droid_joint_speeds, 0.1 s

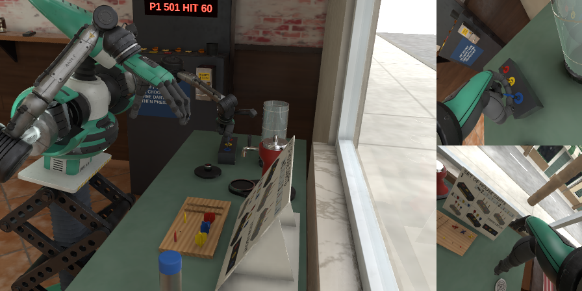R joints 112 79 -50 116 93 -105 36, 403 -326 406, 0 0 -100, 100 0 0, 96, tips 15 -12 123, 21 106 124, 4 106 125, -13 107 122, -28 104 102. L joints 113 65 -115 107 68 -106 131, 461 393 79, -11 0 -99, 4 -100 0, 0, tips 17 -37 105, 22 -54 107, 6 -43 69, -10 -40 61, -21 -39 55. Torso joints 197. Base. Camera 662 -1153 669, -14 92 -36, 99 16 2

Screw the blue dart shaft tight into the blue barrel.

[0.01, -0.02, 0.00, 0.01, 0.00, -0.01, 0.02, 0.00, 0.000, 0.000, 0.000, 0.000, 0.000, 0.000, 0.000, 0.000, 0.000, 0.000, 0.000, 0.000, 0.000, 0.000, 0.000, 0.11, 0.60, -0.09, 0.73, -0.91, 0.65, -1.41, 1.00, 0.000, 0.000, 0.000, 0.000, 0.000, 0.000, 0.000, 0.000, -0.019, 0.001, -0.005, -0.013, 0.000, 0.000, 0.000, 0.000, 0.000, 0.000, 0.00]
